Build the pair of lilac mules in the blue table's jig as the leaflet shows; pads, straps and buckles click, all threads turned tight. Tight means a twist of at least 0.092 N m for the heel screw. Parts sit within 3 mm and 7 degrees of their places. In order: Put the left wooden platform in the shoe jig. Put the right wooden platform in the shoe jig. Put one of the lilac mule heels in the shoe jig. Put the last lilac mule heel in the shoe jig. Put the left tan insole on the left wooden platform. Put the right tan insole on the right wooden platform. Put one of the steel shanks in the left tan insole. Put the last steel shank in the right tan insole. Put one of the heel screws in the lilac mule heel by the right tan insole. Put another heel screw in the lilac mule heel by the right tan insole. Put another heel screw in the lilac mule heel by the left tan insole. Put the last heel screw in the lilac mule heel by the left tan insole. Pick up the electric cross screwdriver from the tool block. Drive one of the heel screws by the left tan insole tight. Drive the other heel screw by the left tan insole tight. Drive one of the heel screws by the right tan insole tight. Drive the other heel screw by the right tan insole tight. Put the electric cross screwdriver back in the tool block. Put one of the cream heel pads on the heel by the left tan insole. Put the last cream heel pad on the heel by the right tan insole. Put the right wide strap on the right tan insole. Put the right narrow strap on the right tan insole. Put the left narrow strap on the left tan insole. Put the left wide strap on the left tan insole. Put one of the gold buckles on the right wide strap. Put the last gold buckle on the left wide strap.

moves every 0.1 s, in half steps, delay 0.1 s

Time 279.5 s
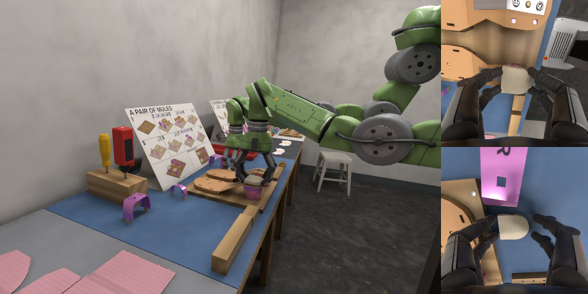C515 R519580474501600500545500589062t518461646i518539647m482539647r482461647e591519449 L530566411500600500595500470038t520528645i518474646m482470646r482532645e585520360

Rr500481499 L501500497t499480494i500530488m500530490r500469491
L502500499t500493498i500511497m500511498r500489498
L502498499t500501500i500500501m500500501r500500501
Lt500501500i500499500m500499500r500501500
Rr500480499 L501498497t500501500i500499500m500499500r500501500
L501496497t500501499i500498499m500498499r500501499
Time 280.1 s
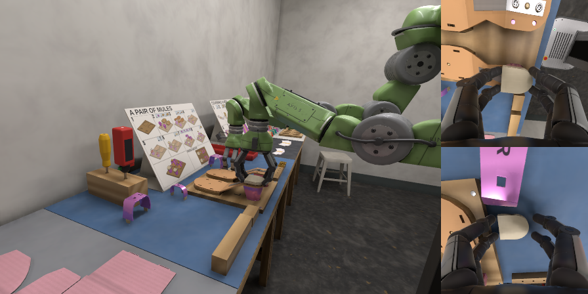C515 R519580474501600500545500589062t518461646i518539647m482539647r482461647e591519449 L530565411500600500595500470043t520531646i518472647m482468647r482534646e585520360

L498484496t499505500i500493500m500495500r500505500
L496474495501500502500t498508500i500489500m500493500r500507500
L496480495t498506501i500492500m500496500r500506501
L498492496t499503501m500498500r500501501
Lr500498501
